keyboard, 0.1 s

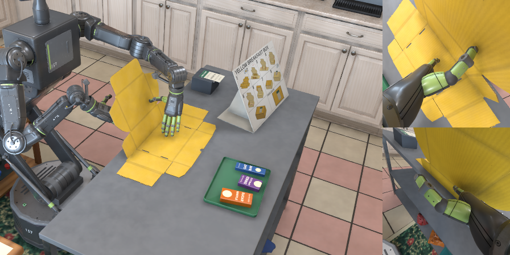R -250 1076 1487, 9 97 23, 100 -9 1, 91, tips 116 43 48, 27 145 95, 4 153 104, -17 144 99, -41 125 82. L 16 1067 1588, 25 79 55, 31 -61 73, 90, tips 116 -43 47, 27 -143 97, 8 -154 102, -18 -145 97, -38 -123 85. Base. Camera 1946, 5 58 81, 100 -8 0

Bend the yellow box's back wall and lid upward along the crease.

R> z2 middle 0 1 -1 ring 0 0 -1 little 1 -2 2 L> x2 middle -2 -6 -7
